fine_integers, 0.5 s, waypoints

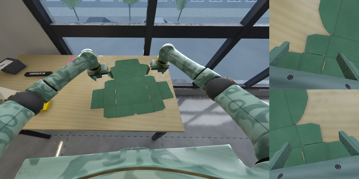R 627 -184 862, 25 9 -96, 10 -99 -7, 110. L 594 184 869, 27 -6 -96, 9 -99 8, 110. Base. Camera 137 -4 1365, 57 -3 -82, -6 -100 0
62715,-18356,86226,-30325,-1332,-3902,11000,59445,18362,86875,30383,1486,4102,11000,0,0,0

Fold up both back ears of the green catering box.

62812,-18118,83649,-30324,-1345,-3914,8000,59493,18374,84211,30386,1487,4104,8000,2,7,1
